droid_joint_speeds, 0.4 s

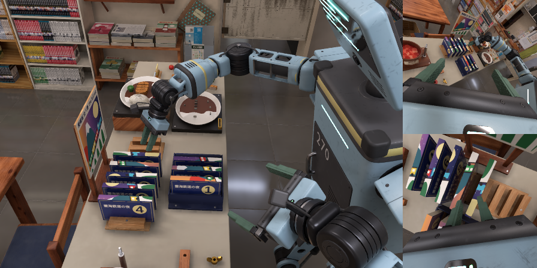R joints 93 46 -91 78 -95 58 4, 612 -289 167, 36 20 -91, 49 -87 -1, 33. L joints 57 78 -14 133 -65 55 20, 360 215 478, 45 -79 -42, -68 -61 41, 110. Torso joints 506. Base. Camera 506 628 977, -7 -76 -64, -100 8 2

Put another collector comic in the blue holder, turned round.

[0.02, -0.32, -0.08, -0.35, -0.49, 0.16, 1.44, 0.70, 0.00, 0.00, 0.00, 0.00, 0.00, 0.00, 0.01, 0.00, 0.000, 0.000, 0.000, 0.000]
